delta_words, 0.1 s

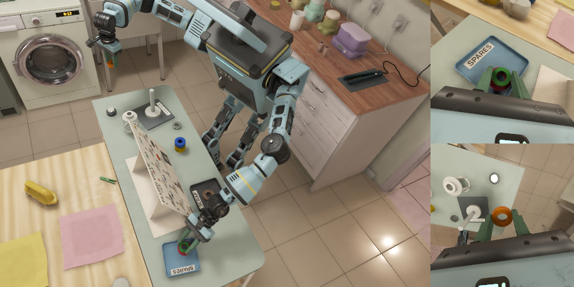R -380 969 1220, 0 100 0, -80 0 60, 40. L 11 1211 455, -56 63 -53, -67 2 74, 39. Base. Camera 1241, 8 78 62, 99 -11 0

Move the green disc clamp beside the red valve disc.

R right 0 close 6 L down 2 close 6 B500500500
